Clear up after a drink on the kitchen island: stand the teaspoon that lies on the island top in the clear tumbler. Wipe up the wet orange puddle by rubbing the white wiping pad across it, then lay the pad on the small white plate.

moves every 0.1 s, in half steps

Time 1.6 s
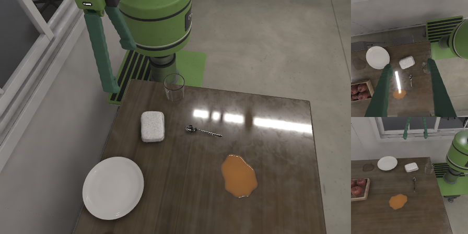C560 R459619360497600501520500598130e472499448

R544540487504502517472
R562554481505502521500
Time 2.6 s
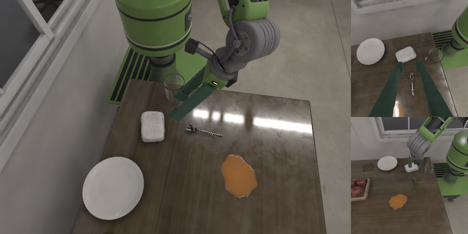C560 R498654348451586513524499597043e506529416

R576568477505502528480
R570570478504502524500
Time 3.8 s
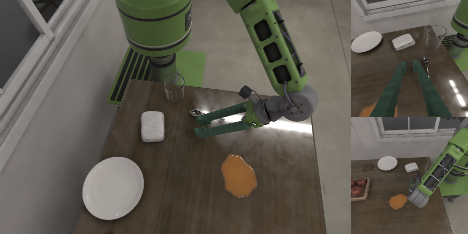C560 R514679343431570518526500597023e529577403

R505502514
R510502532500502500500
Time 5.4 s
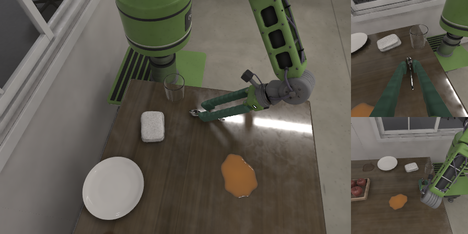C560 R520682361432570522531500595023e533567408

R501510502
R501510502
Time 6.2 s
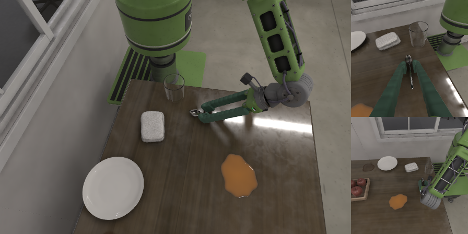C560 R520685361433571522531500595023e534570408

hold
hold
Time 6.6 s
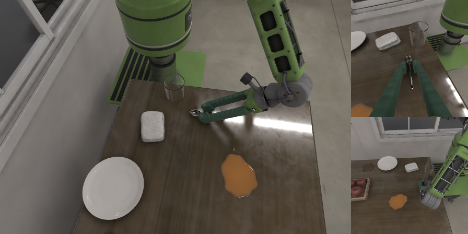C560 R520685361433571522531500595024e534570408

R500500500500500500494
hold
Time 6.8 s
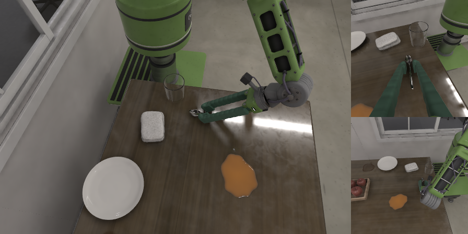C560 R520685361433571522531500595023e534570408

R500502500
hold
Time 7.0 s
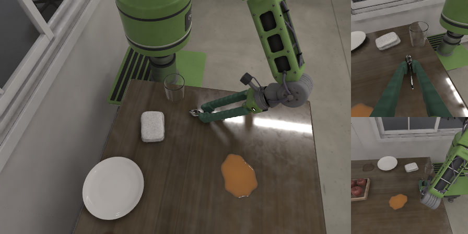C560 R520685361433571522531500595018e534570408

R501502502500500500482
hold
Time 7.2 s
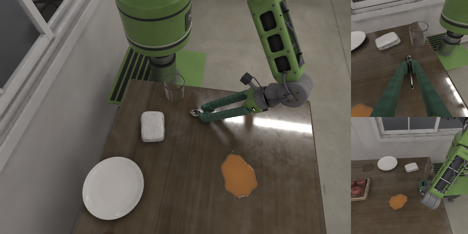C560 R520685361433571522531500595011e534570408

hold
hold
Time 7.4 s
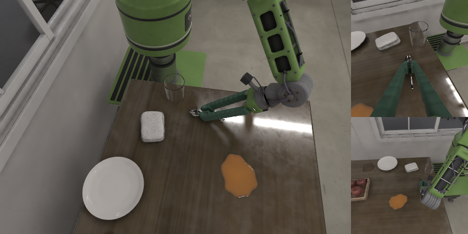C560 R520685361433571522531500595004e534570408

hold
hold
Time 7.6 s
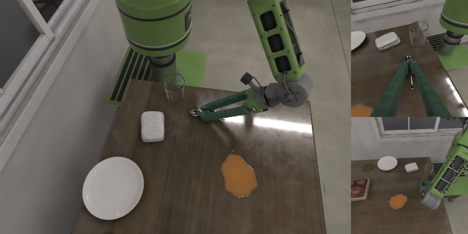C560 R520685361433571522531500595004e534570408

hold
hold
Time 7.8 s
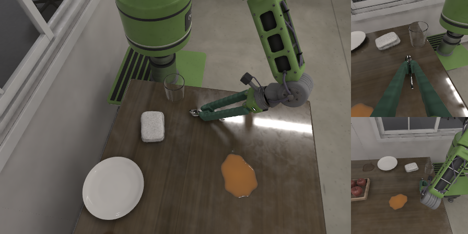C560 R520685361433571522531500595003e534570408

hold
hold
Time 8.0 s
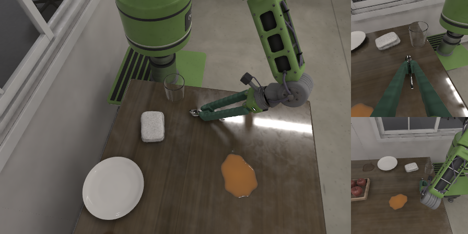C560 R520685361433571522531500595003e534570408

R499492498499500498500
R498482501499500496500
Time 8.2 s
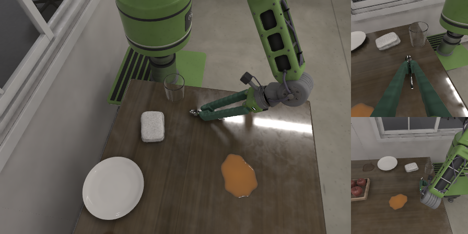C560 R520684361433571522531500595003e533569408

R497468502497500492500
R497456502495500486500
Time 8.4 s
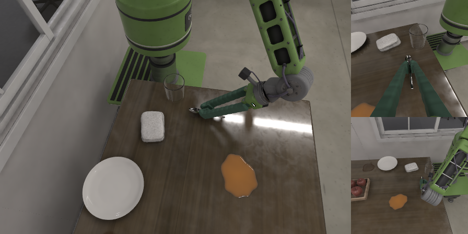C560 R519681361436574521531500595003e532563409

R493450505495500479500
R490448510493498473500
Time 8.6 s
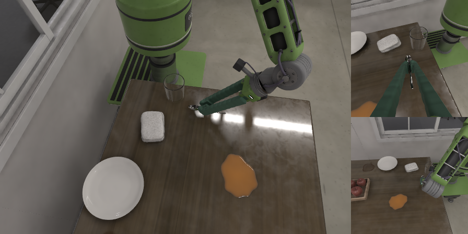C560 R518675362442580518530500595003e529553411

R486452515490498468500
R484456516489500464500
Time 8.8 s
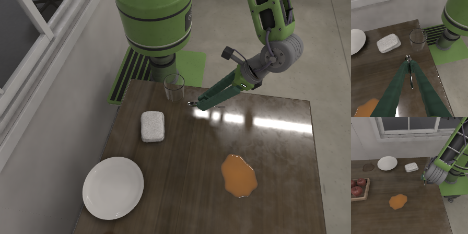C560 R517670364453587514529500596003e522539415

R483458517491500462500
R484458516492500464500
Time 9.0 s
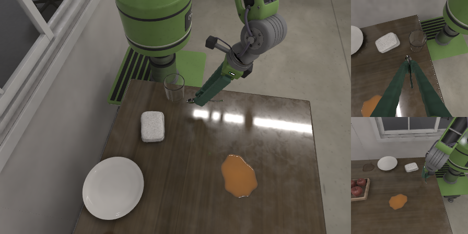C560 R515666365466593510529500596003e514527421

R484458516491500465500
R484458516489500464500
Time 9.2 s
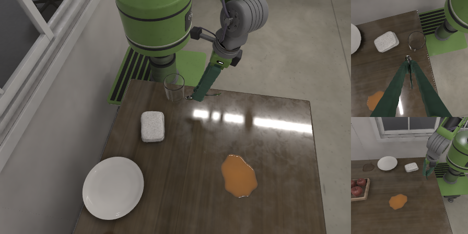C560 R513661367478597506529500596003e507518427

R483458517489498464500
R483458517492498464500
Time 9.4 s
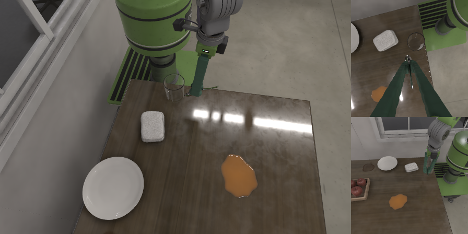C560 R511657369492600502528500596003e499510433

R484458516492498464500
R484460516491498465500
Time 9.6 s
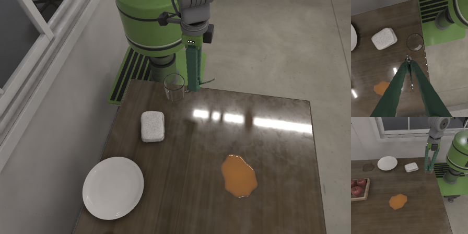C560 R510652371506600498527500596003e492505439

R478462520491498465500
R472466527492498467500
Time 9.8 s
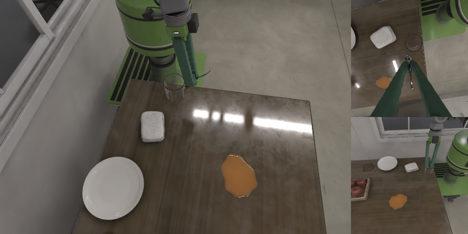C560 R508649372516599495527500596003e485501445

R459478536492498471500
R450490544493498476500
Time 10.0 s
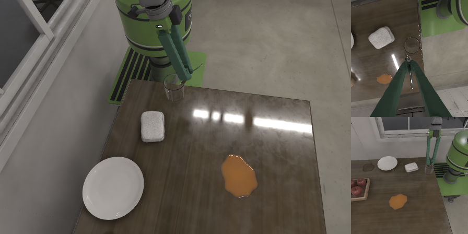C560 R502646377529595491526501596003e480498450

R450502544495500482500
R457512537499500488500
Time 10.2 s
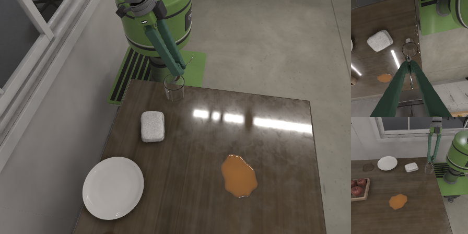C560 R497647382536593489527501596003e475497453

R474516525501498494500
R487514514501498497500
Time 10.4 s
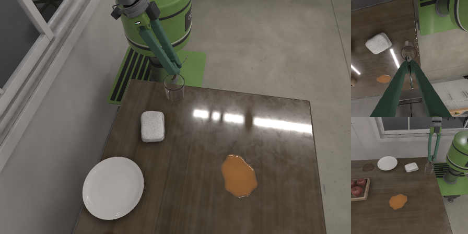C560 R494648384538592490526500596003e472497453

R496508505
R498502501
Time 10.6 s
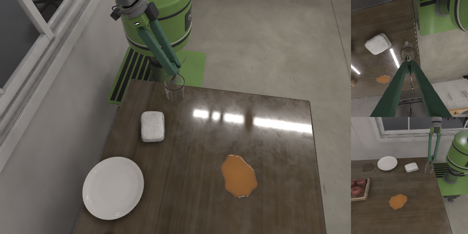C560 R494649385538592490526500597003e472497452

hold
hold
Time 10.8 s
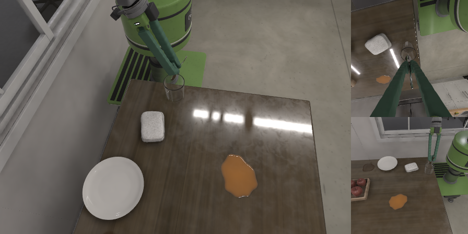C560 R494649385538592490526500597003e472497452

R500510500
R500522500
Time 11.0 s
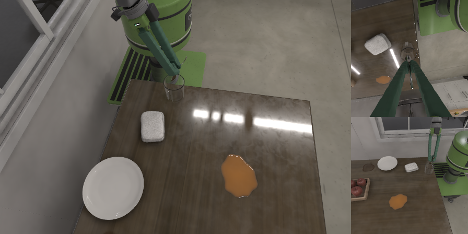C560 R494650385538592490526500597003e472498452

R500538500
R500552500
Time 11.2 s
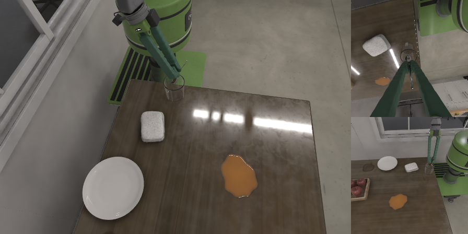C560 R494654385538592490526500597003e471499448

R500556500
R500552500
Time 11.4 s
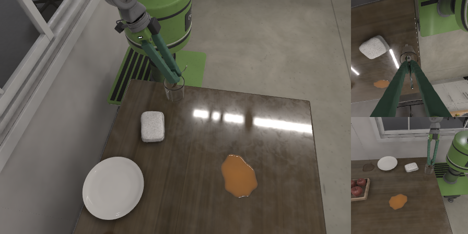C560 R494660384538592490526499597003e470502443

R498542501
R498532501
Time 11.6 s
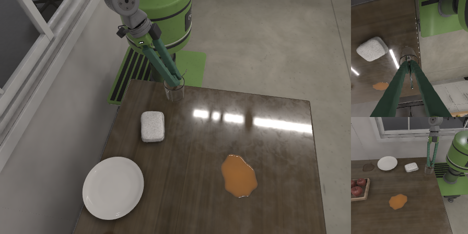C560 R494666385538592490526500597003e470504439

R499522498
R500512500
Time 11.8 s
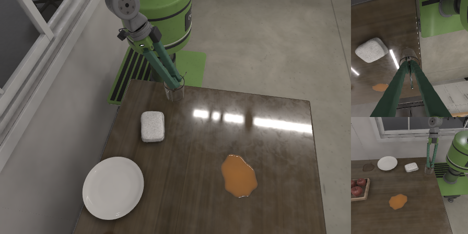C560 R494668384538592490526500597003e469506437

R500504500
hold
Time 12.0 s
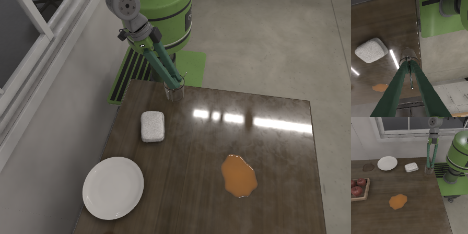C560 R494668385538592490526500597003e469506437

hold
R500500500500500500514
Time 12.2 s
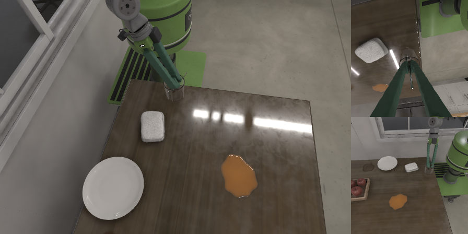C560 R494668384538592490526500597003e469506437

R500500500500500500505
hold
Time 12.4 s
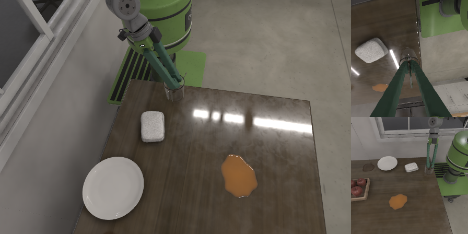C560 R494668385538592490526500597009e469506437

hold
hold
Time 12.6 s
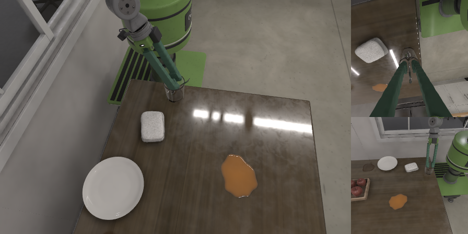C560 R494668385538592490526500597016e469506437

hold
hold
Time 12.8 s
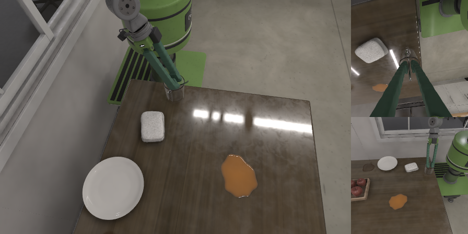C560 R494668384538592490526500597011e469506437

hold
R500494500
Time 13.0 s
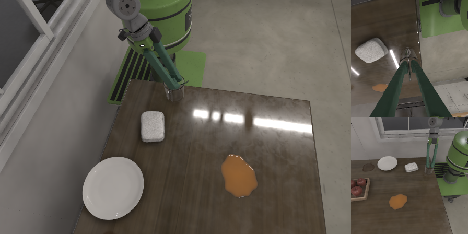C560 R494668385538592490526500597011e469506437

R498486501
R494470502500500500510
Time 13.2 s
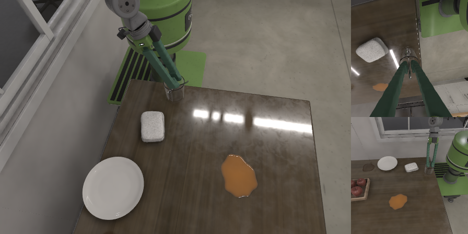C560 R493666385538592490526500597011e470505438

R488450504
R486444505500500500519
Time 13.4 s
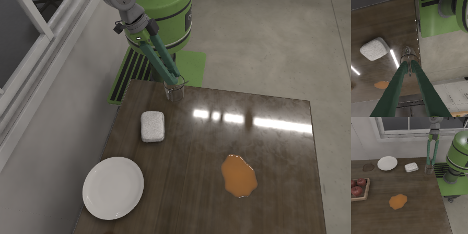C560 R492660385538592489526500597012e470503442

R486452505
R489470502
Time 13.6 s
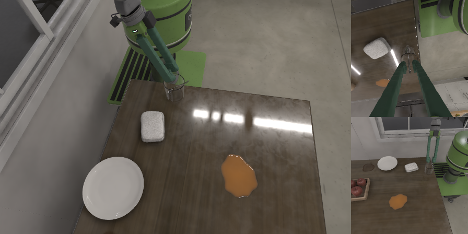C560 R490655385538592489526501596027e470500447

R496486501
hold
